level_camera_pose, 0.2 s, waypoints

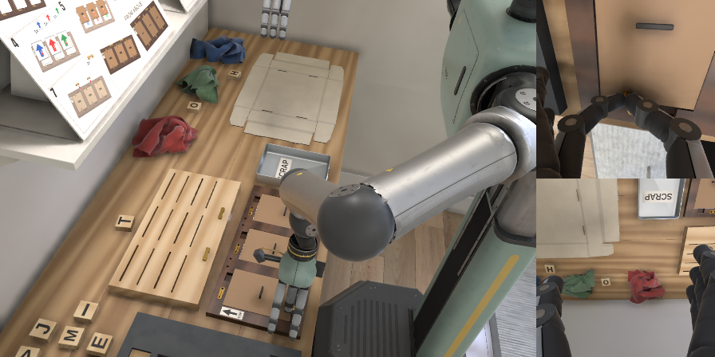R 67 556 1196, 0 100 0, -15 0 -99, 126, tips 0 -75 145, 23 74 147, 0 74 147, -23 74 147. L 121 929 596, -5 98 -20, 26 21 94, 0, tips 0 8 144, 23 -81 144, 0 -7 146, -23 -83 143. Base. Camera 963, 5 68 73, 100 -8 0
R517639549500600500485500401126t500500500i500500500m500500500r500500500 L530732399495598480526521594000t500500500i500500500m500500500r500500500 B500500500

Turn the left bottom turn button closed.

L530732400489598483554521582000t500481490i500499500m500532480r500503501 B500501500
